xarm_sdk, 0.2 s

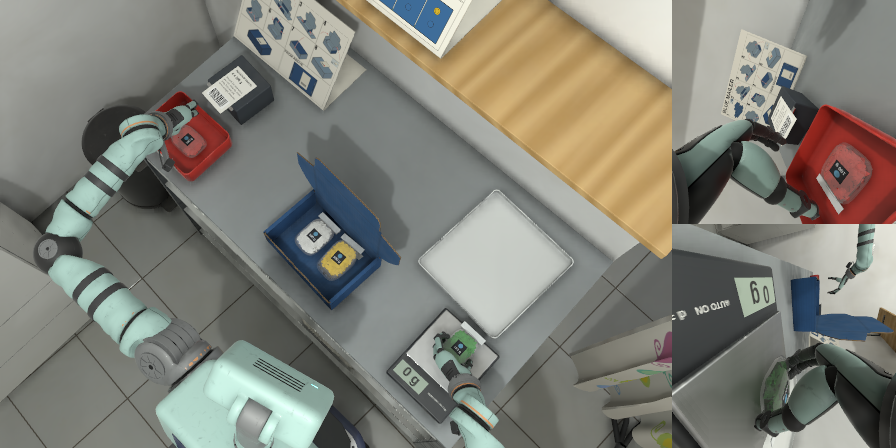R 485 -160 47, 63 3 -78, 1 100 5, 58, tips 13 4 104, 19 75 105, 4 74 105. L 436 651 122, 3 38 -93, -100 1 -3, 76, tips 13 5 104, 18 -83 105, 3 -84 105. Base. Camera 195 -138 1511, 21 24 -95, 69 -73 -3
right.set_servo_cartesian([485.2, -159.6, 46.8, 176.4, 39.0, 177.2])
right.set_gripper_position(612)
right.move_thumb(12.8, 4.3, 104.3)
right.move_index(18.6, 75.4, 105.2)
right.move_middle(3.8, 74.5, 105.0)
left.set_servo_cartesian([435.8, 651.5, 121.9, -178.4, 22.1, -90.1])
left.set_gripper_position(800)
left.move_thumb(12.6, 5.1, 104.5)
left.move_index(17.8, -83.1, 105.5)
left.move_middle(2.9, -83.7, 105.0)
base.move(0.0, 0.0, 0.0)

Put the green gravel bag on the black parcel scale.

right.set_servo_cartesian([485.4, -159.6, 47.0, 176.4, 39.0, 177.3])
right.set_gripper_position(472)
right.move_thumb(12.8, 6.3, 104.3)
right.move_index(18.6, 73.9, 105.3)
right.move_middle(3.8, 74.0, 105.0)
left.set_servo_cartesian([435.9, 651.4, 121.8, -178.5, 22.1, -90.1])
left.set_gripper_position(804)
left.move_thumb(12.9, 5.3, 104.5)
left.move_index(17.8, -83.1, 105.4)
left.move_middle(2.9, -83.8, 105.0)
base.move(0.0, -0.1, 0.0)
